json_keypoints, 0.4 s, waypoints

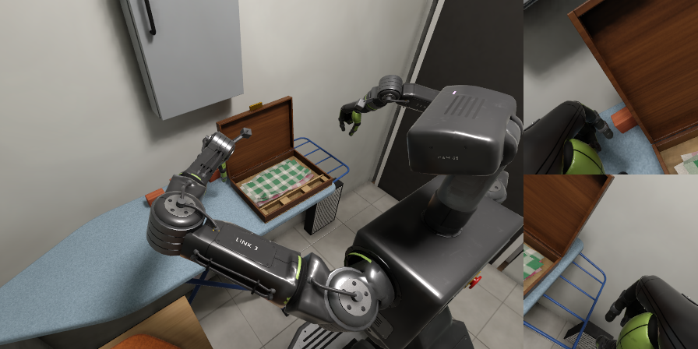R 490 -300 1030, 0 1 -100, 100 1 0, 10, tips 15 29 124, 16 64 125, 7 44 74, -10 40 66, -21 39 59. L 606 175 978, 2 -14 -99, -99 -12 0, 29, tips 15 -16 124, 15 -78 125, 7 -44 75, -10 -40 66, -22 -39 60. Base. Camera -69 456 1626, 61 -41 -67, -57 -82 -1
{"right": {"points": [490.0, -300.5, 1150.0, 474.8, -300.0, 1030.1, 504.5, -299.6, 1030.0], "thumb": [14.9, 29.2, 124.5], "index": [15.6, 64.0, 125.0], "middle": [6.6, 43.8, 74.0], "ring": [-9.9, 40.2, 66.4], "little": [-21.4, 38.7, 59.4]}, "left": {"points": [603.2, 192.0, 1096.7, 581.1, 172.5, 977.8, 630.2, 178.5, 978.0], "thumb": [15.1, -16.4, 124.3], "index": [15.3, -77.7, 124.9], "middle": [6.5, -43.8, 74.6], "ring": [-9.8, -40.0, 66.3], "little": [-21.6, -38.9, 59.7]}, "base": [0.0, 0.0, 0.000]}

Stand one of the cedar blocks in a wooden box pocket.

{"right": {"points": [488.0, -360.3, 1166.1, 472.4, -360.0, 1046.2, 502.7, -359.6, 1046.1], "thumb": [15.0, 28.8, 124.8], "index": [15.5, 64.2, 125.0], "middle": [6.6, 43.8, 74.1], "ring": [-9.9, 40.2, 66.5], "little": [-20.9, 38.9, 59.1]}, "left": {"points": [656.9, 181.2, 1087.1, 637.8, 161.4, 967.7, 687.0, 167.9, 969.1], "thumb": [15.2, -16.7, 124.3], "index": [15.4, -77.8, 124.9], "middle": [6.5, -43.8, 74.7], "ring": [-9.8, -40.0, 66.4], "little": [-21.4, -38.9, 59.8]}, "base": [0.1, 0.2, 0.000]}
